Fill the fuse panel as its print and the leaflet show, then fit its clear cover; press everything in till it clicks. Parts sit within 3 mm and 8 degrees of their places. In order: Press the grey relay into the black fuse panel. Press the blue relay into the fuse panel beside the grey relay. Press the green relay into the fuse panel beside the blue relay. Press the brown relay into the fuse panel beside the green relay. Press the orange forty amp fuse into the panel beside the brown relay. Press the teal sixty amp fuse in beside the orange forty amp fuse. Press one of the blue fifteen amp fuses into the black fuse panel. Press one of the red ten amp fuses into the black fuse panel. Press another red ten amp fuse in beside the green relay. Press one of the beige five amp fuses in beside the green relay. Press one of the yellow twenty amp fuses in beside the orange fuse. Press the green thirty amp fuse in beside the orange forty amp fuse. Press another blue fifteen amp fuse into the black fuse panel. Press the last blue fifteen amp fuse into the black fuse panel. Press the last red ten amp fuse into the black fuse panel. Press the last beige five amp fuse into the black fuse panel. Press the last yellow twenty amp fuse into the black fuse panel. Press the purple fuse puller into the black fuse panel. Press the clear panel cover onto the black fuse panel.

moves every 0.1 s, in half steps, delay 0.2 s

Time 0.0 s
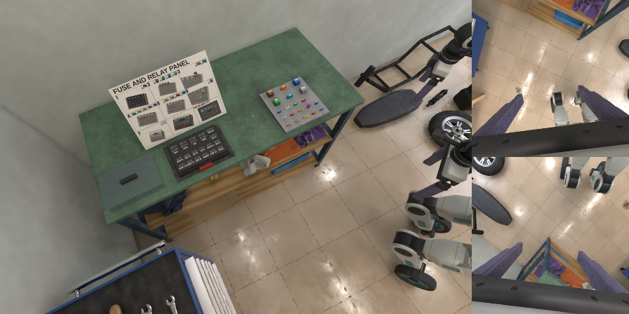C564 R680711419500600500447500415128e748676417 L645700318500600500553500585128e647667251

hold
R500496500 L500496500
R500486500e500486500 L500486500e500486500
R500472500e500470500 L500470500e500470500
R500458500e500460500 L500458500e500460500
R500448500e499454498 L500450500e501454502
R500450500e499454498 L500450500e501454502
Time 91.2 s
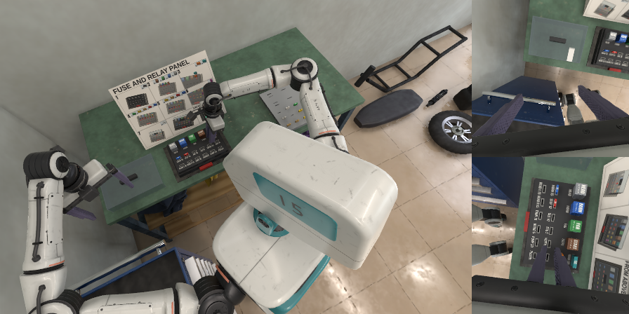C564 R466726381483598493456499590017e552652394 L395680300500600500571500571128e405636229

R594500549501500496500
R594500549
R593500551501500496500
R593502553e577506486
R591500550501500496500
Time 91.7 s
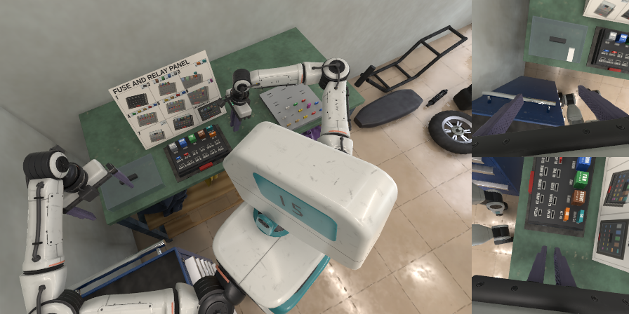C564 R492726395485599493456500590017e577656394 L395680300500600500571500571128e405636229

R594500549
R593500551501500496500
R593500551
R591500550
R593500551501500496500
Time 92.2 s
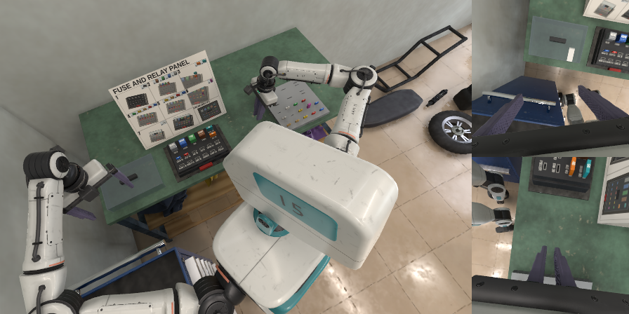C564 R520726410487599494455500590017e597660387 L395680300500600500571500571128e405636229

R593502551
R593502551501500496500
R593500551
R591502550
R591506550501500496500
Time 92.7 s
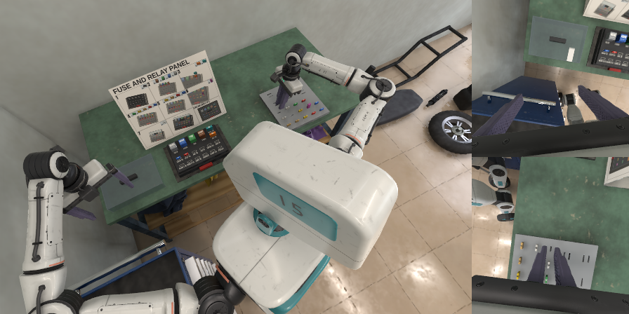C564 R543726422489599494455500589017e609665379 L395680300500600500571500571128e405636229

R590512548
R586522547503500497500
R570534538
R546540526
R525532514
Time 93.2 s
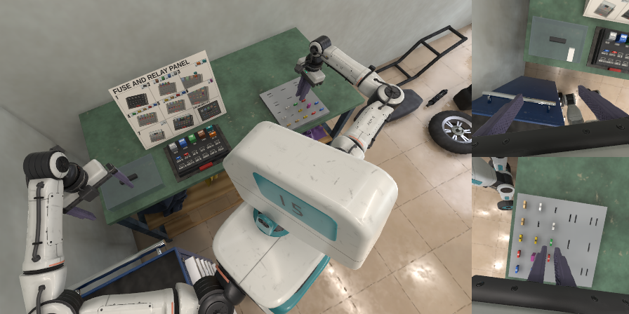C564 R567732435491599495455500589017e614667375 L395680300500600500571500571128e405636229

R509516505
hold
hold
hold
hold
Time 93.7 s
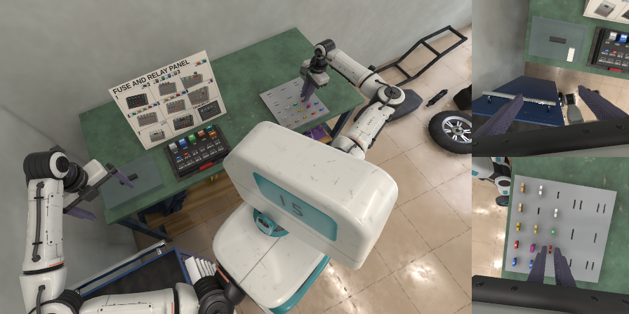C564 R569735436491599496455500589017e615667375 L395680300500600500571500571128e405636229

R500516500
R500530500
R500526500
R498512499
R498504499
R500502500
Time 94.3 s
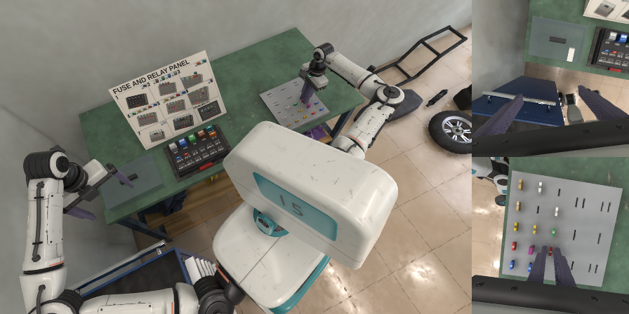C564 R569740436491599496455500589017e614667375 L395680300500600500571500571128e405636229

hold
R500500500500500500483
hold
hold
hold
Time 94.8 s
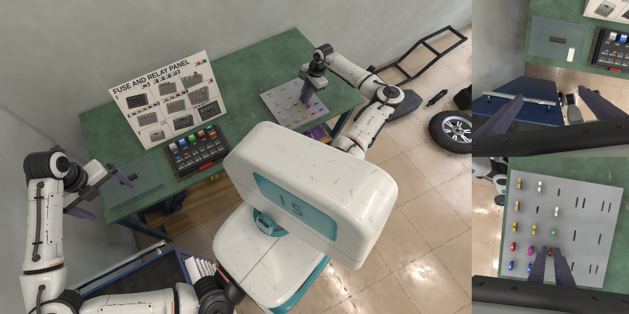C564 R569740436491599496455500589005e614667375 L395680300500600500571500571128e405636229

R500496500
R500476500
R493454496
R466446481
R439450467
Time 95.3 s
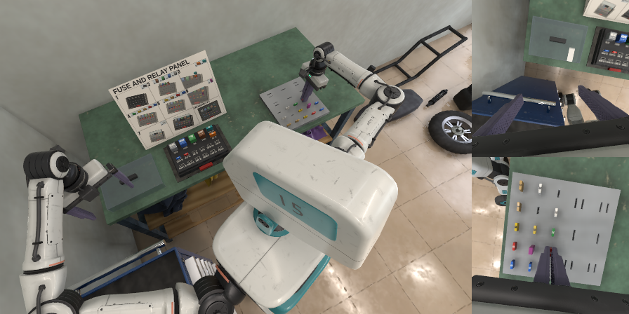C564 R568734435491599496455499590004e615667375 L395680300500600500571500571128e405636229

R419466457
R409484450498500499500
R405494447
R405498448e468484524 Le501500498
R405500448
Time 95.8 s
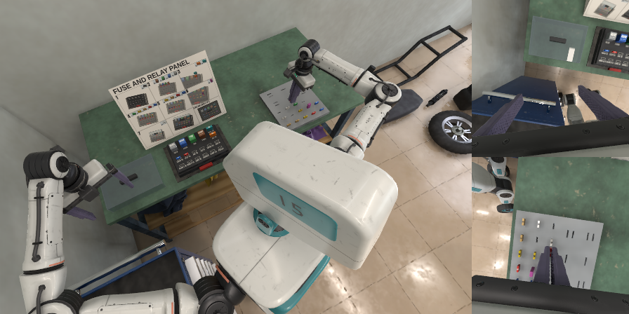C564 R547727424492600496455500590004e610665379 L395680300500600500571500571128e405636229

R404498450
R405502447
R405500448
R405500448
R405500448e431476527
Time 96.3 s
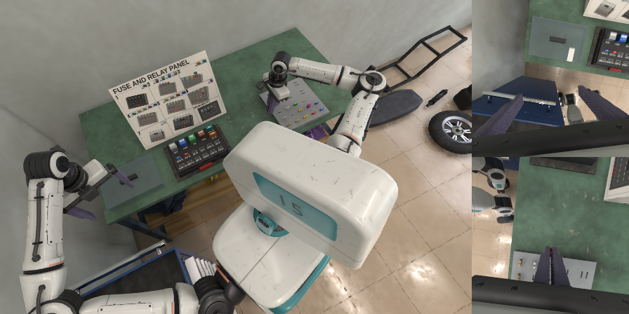C564 R518728409492600496455500590004e597660387 L395680300500600500571500571128e405635229

R405500448
R405500448
R405500448
R404498450
R407500449
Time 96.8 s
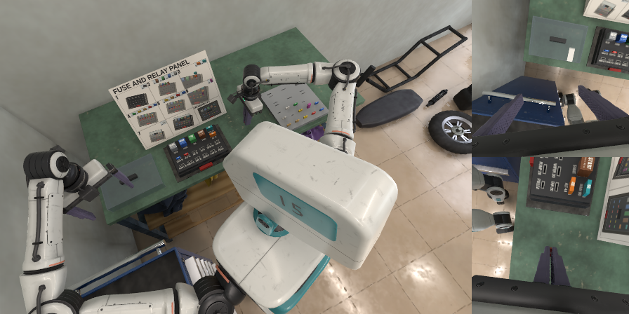C564 R492728395492600495455500589004e575655394 L395680300500600500571500571128e405636229

R405500448e406488501
R405500448e404486494
R405500448e403492488
R405500448e405498482
R407500449e409494475
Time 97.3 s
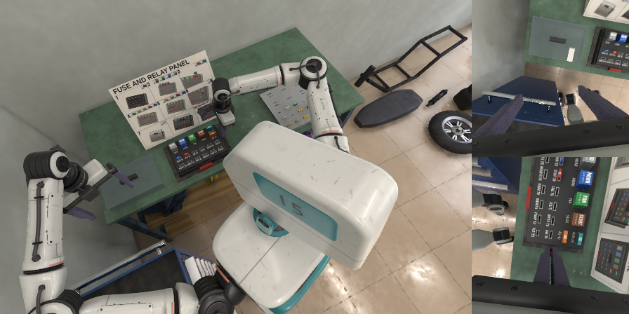C564 R466728381492600495455501589004e549652394 L395680300500600500571500571128e405635229

R408500451e411498469
R415502456
R432508463
R452512473
R475508486
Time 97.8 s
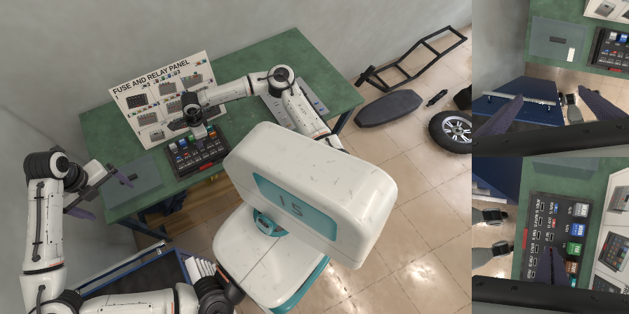C564 R444729369492600495455501589004e525653386 L395680300500600500571500571128e405636229

hold
R499500502
hold
R500502500
R500508500
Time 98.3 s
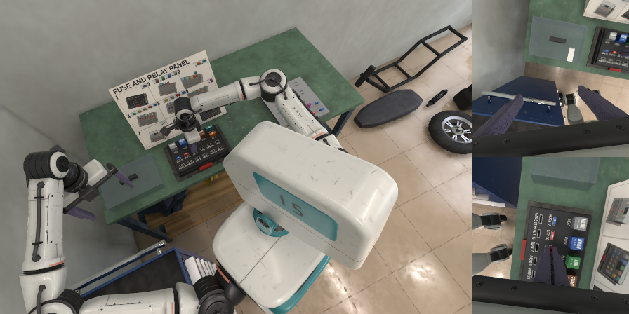C564 R442730368491599495455500589004e522654384 L395680300500600500571500571128e405636229

R502516501
R501520502
R499518502
R500518500
R500520500
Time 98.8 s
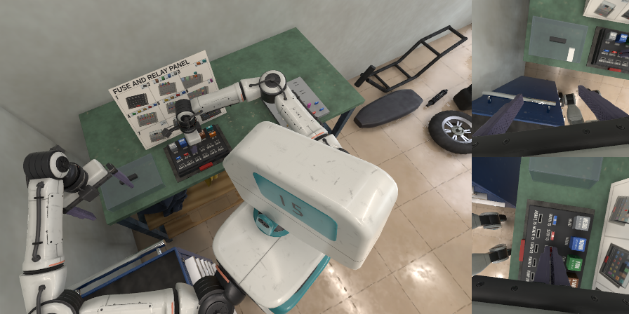C564 R442733368491599495455500589004e522655384 L395680300500600500571500571128e405636229

R499518502
R499510502
R499504502
R499498502
R499496502
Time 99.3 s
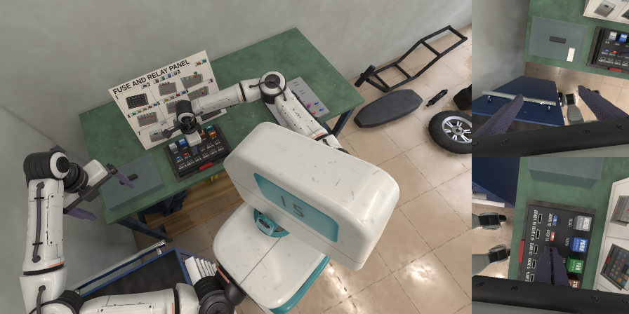C564 R442734368491599495455500589004e522656384 L395680299500600500571500571128e405636229

hold
hold
R499496502502500501515
R499496502502500501513
hold
hold
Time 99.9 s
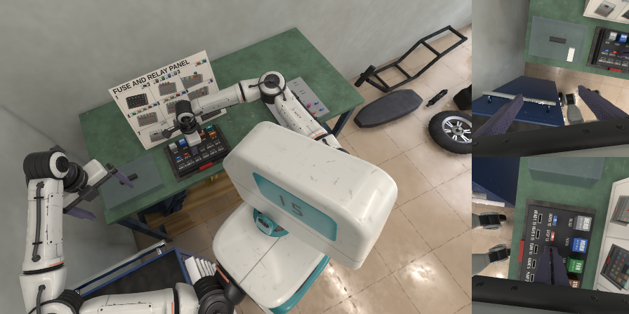C564 R442734368491600495455500589004e521656384 L395680300500600500571500571128e405636229

hold
hold
R504490499
R508468500
R529462509
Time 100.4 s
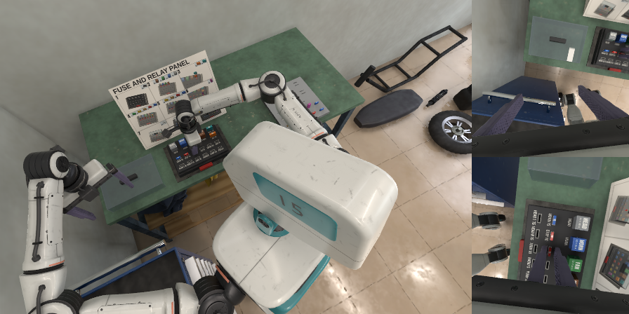C564 R443733369491600496455500589017e522655384 L395680300500600500571500571128e405636229

R565474521501500498500
R593488532
R602496535501500496500
R607500534e598490527
R609502535499500496500
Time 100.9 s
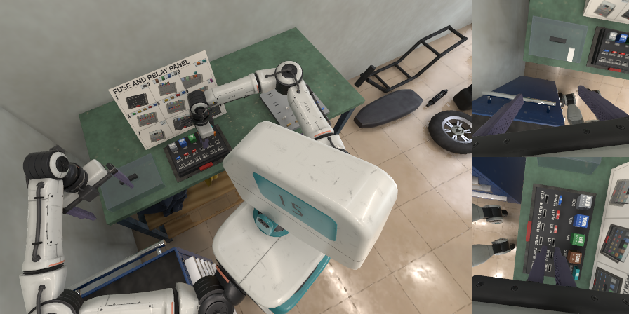C564 R463726375492600497455499589017e539651391 L395680300500600500571500571128e405636229

R609502535499500496500
R609502535502500494500
R609500535
R609500535501500496500
R608502537501500496500
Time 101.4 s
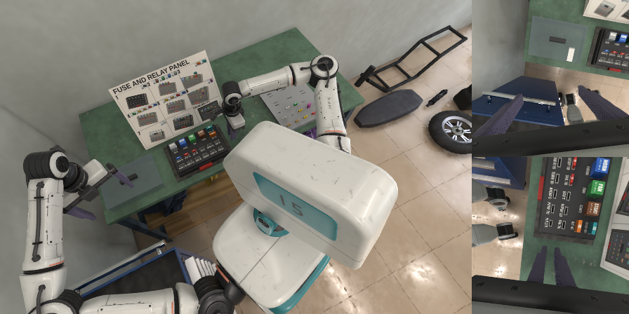C564 R493726384494600498456499590017e568652394 L395680300500600500571500571128e405636229

R606502536500500494500
R609500535
R609500535501500496500
R609502535501500496500
R606506536502500494500
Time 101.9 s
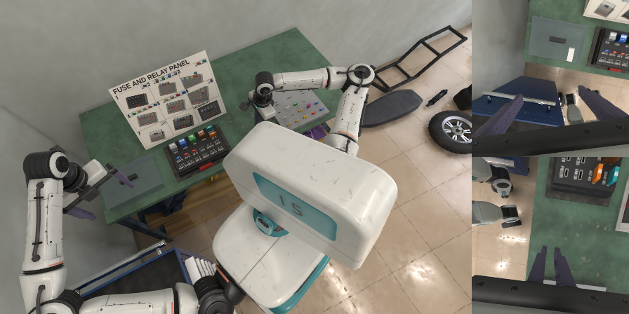C564 R522726394496600499455500590017e597659387 L395680300500600500571500571128e405636229

R602514535502500494500
R595524531
R576534525501500496500
R551540517
R528532511
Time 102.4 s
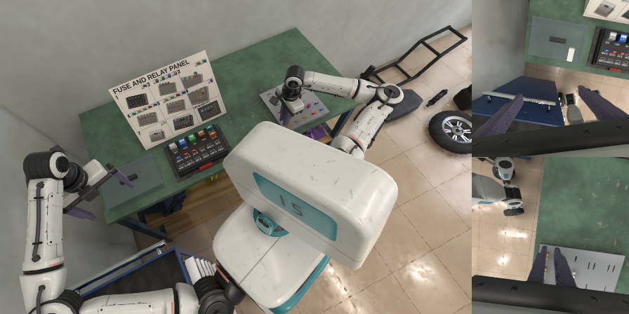C564 R545731401499600500455500590017e616667374 L395680300500600500571500571128e405636229

R511514505
R502504501
hold
hold
hold
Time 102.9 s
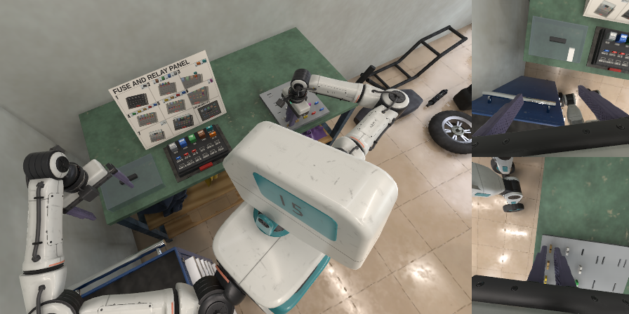C564 R549736402500600500456500590017e618668372 L395680300500600500571500571128e405636229

R499516502
R499530502
R500526500
R500512500
hold
hold
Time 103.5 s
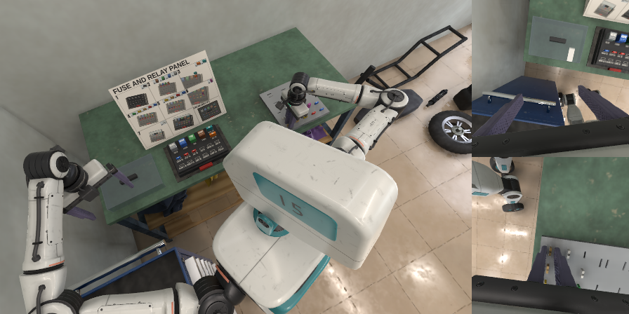C564 R549740402500600500456500590017e617668372 L395680300500600500571500571128e405635229

R500500500500500500483
hold
hold
hold
hold
hold
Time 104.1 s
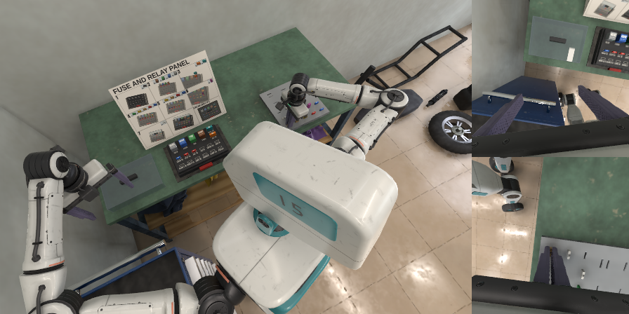C564 R549741402500600500455500590004e617668372 L395680300500600500571500571128e405636229

R498496499
R498476499
R490456497
R464448489
R435450480
R416466475
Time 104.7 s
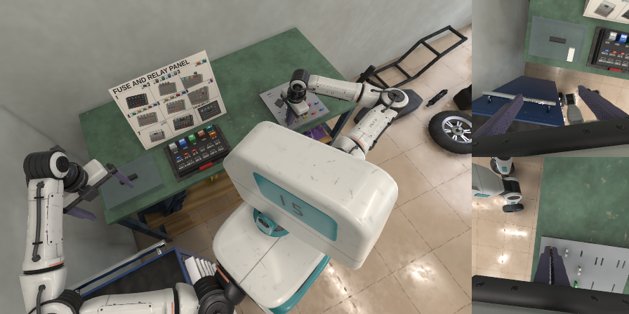C564 R545733401500600500456500590004e615667374 L395680300500600500571500571128e405636229

R407482470e426464551
R405494469e421458547
R404498471
R404500471
R403500469
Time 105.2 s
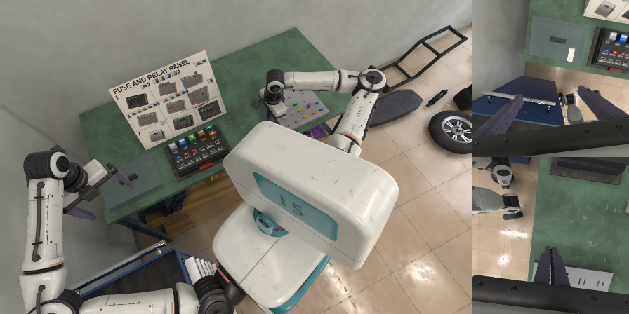C564 R520728394501600500456500590004e595658388 L395680300500600500571500571128e405636229

R405500469
R405500469
R404500471
R404500471e401482504
R403500469
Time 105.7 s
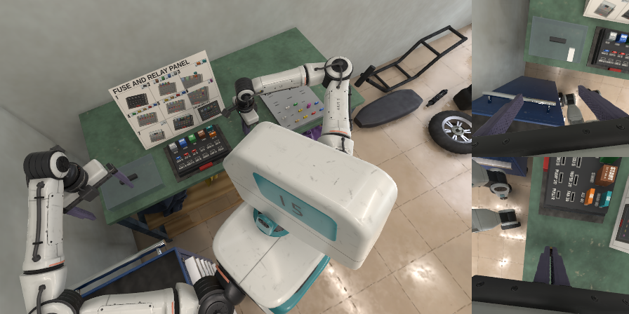C564 R492728385501600500456501590004e568653394 L395680300500600500571500571128e405636229

R402500471
R405500469
R407500470
R406500472
R408502472
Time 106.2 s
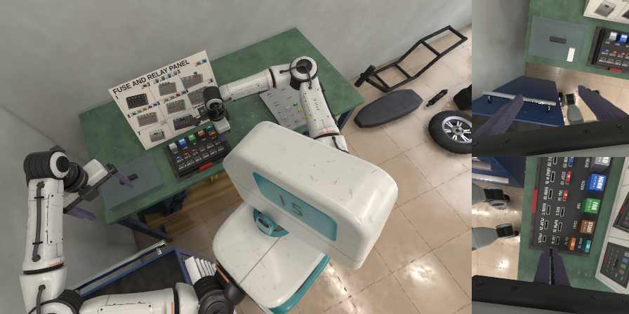C564 R465728377501600499456501590004e541651392 L395680300500600500571500571128e405635229

R425508478
R446512484
R473508494
R492504498
hold
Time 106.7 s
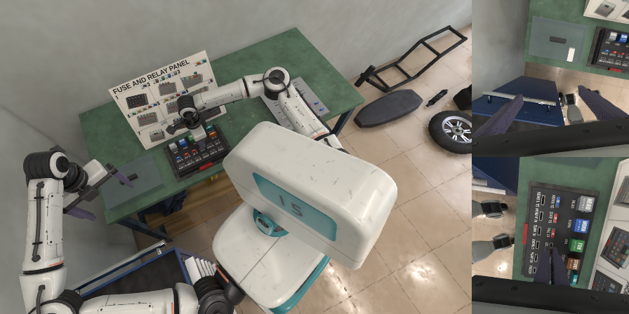C564 R450730372500600500455500590004e524653385 L395680300500600500571500571128e405635229

hold
R501508502
R500516500
R500520500
R500518500
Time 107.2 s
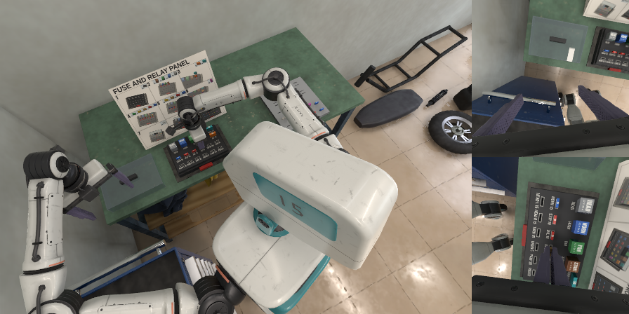C564 R451732372500600500455500590004e524654385 L395680300500600500571500571128e405636229

R500518500
R502520501
R500518500
hold
R500504500
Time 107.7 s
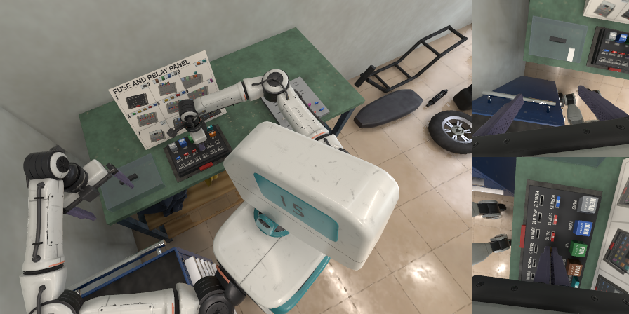C564 R451734372500600500456500590004e524655385 L395680299500600500571500571128e405636229

R500498500e499490498
R500496500
hold
hold
hold
R500496500502500501514
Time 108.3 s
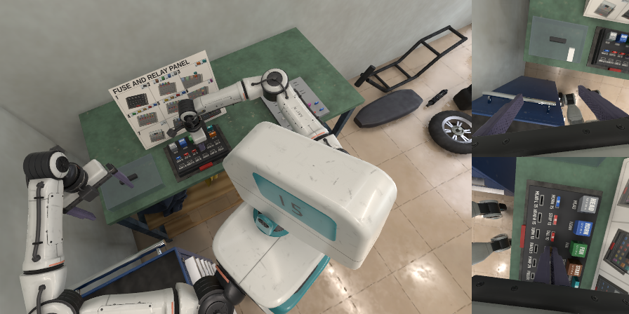C564 R451734372500600500455500590004e524654385 L395680300500600500571500571128e405636229

R500496500502500501513
hold
hold
R502496501
R505480504
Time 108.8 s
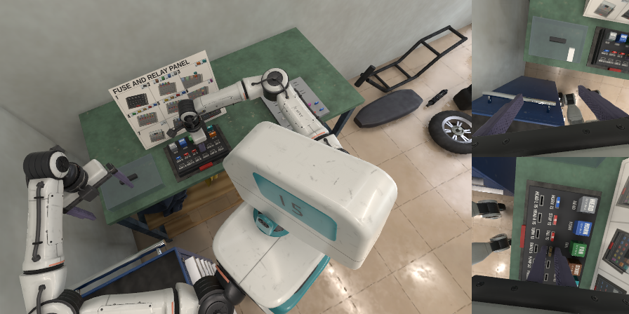C564 R451733372500600501455499589018e524654385 L395680300500600500571500571128e405636229

R515464507
R546468520
R578482534501500498500
R596494543499500496500
R601498545499500496500
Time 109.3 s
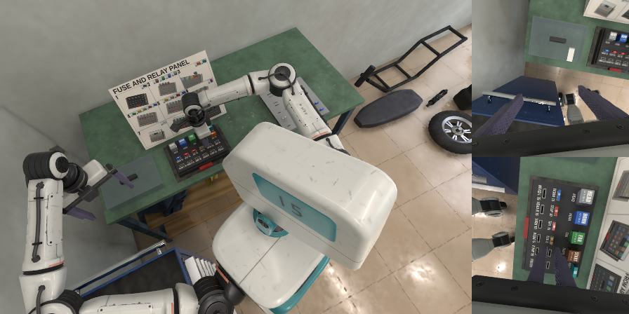C564 R463727378500600501455499590017e534650389 L395680300500600500571500571128e405636229

R603500546501500496500
R601500545501500496500
R601500545501500496500e596500508
R603502546501500496500
R603500546501500496500
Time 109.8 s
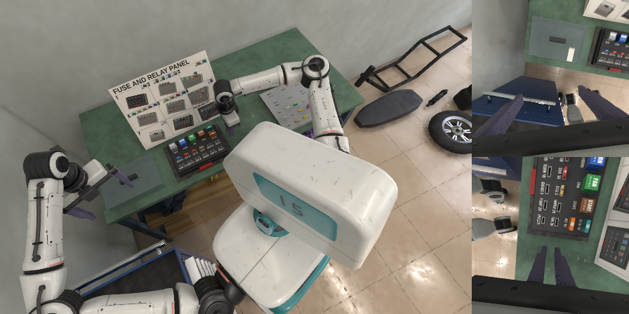C564 R488727389502600502455499589017e561651394 L395680300500600500571500571128e405636229

R603500546502500494500
R601500545
R601500545501500496500
R603500546
R601500545501500496500
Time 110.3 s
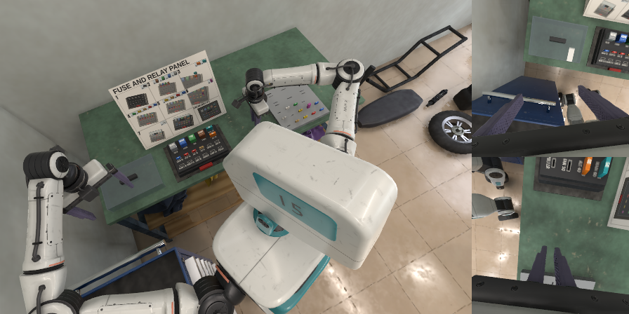C564 R519727402504600503455499589017e588656391 L395680300500600500571500571128e405636229

R601500545502500494500
R601500545
R603502546501500496500
R601508545501500496500
R594518543501500496500
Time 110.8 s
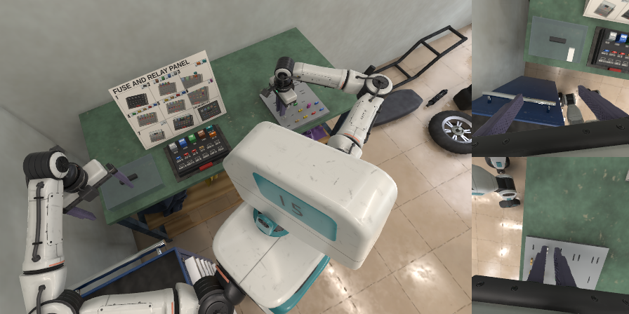C564 R544727413507600504455500589017e608664380 L395680300500600500571500571128e405636229

R585526538501500496500
R563534527
R538538518
R516524509
hold
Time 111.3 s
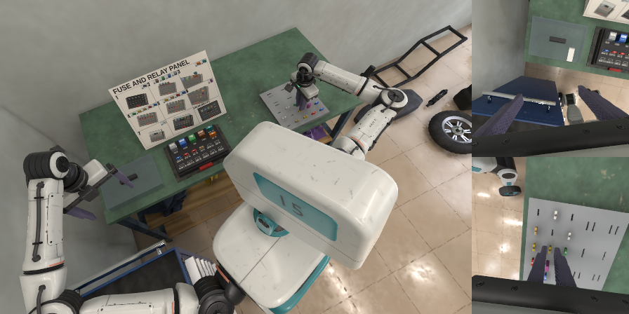C564 R564735422508600504455500589017e617668372 L395680300500600500571500571128e405636229

R500500500
hold
R500504500
R500516500
R500528500
R500526500
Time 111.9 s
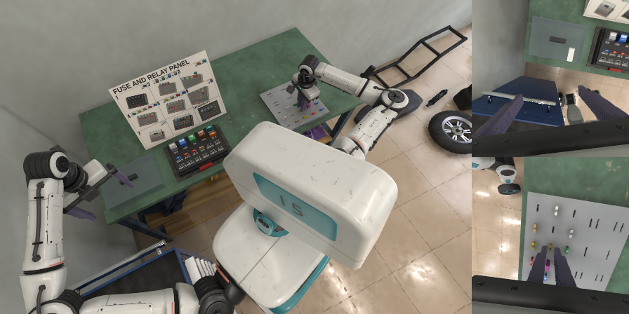C564 R564736422509600504455500589017e617669372 L395680300500600500571500571128e405636229

R501514498
R498504499
hold
R500500500
R500500500500500500483
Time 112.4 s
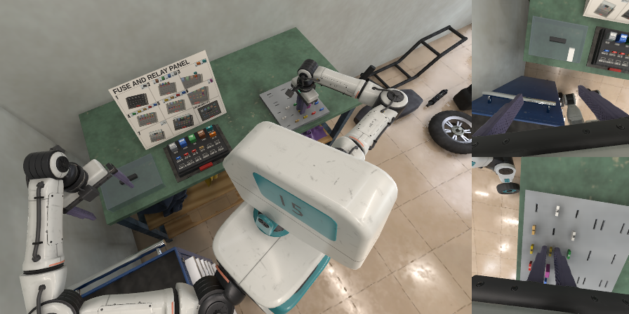C564 R564741422509600504455500589017e617669372 L395680300500600500571500571128e405636229

hold
hold
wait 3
R500496500
R498476499
R493454496
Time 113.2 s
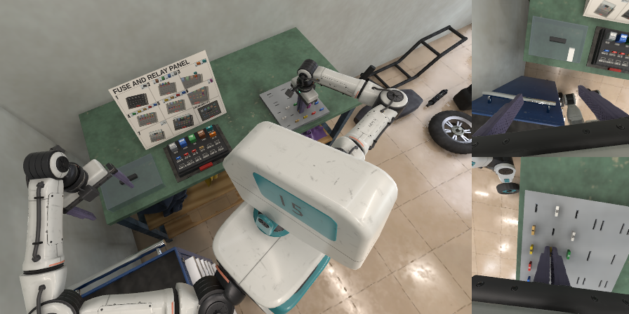C564 R564740422509600504455500589004e617669372 L395680300500600500571500571128e405636229

R467446484
R437450473
R417466465501500498500
R410484460e451474539
R408494458e444468540 Le501496498
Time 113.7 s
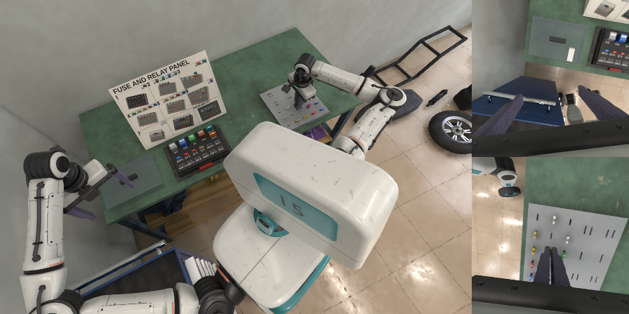C564 R552728417509599505455500589004e612666377 L395680300500600500571500571128e405636229

R406498459e440468538
R405500461e435470537
R406502459e425472536
R408500458e422472531
R408500458
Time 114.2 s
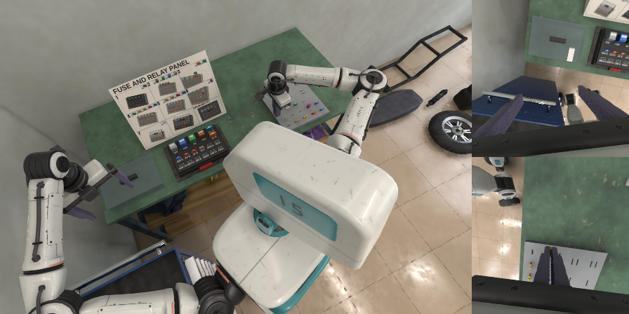C564 R527728406510599505455500589004e594657388 L395680300500600500571500571128e405635229

R408500460
R405500461
R406500459
R406500459
R406500459e404486498
